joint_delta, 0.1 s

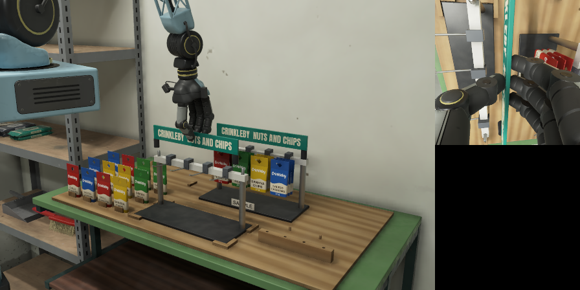R joints -29 44 -10 117 26 14 -18, 627 217 270, 12 4 -99, 96 26 13, 0, tips 0 -13 176, 30 10 178, 0 10 178, -30 10 178. Torso joints 872. Camera -186 -925 614, 60 75 -26, 78 -62 0

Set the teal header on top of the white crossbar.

R543473507529480497467500t500519490i500490496m500489495r500491496
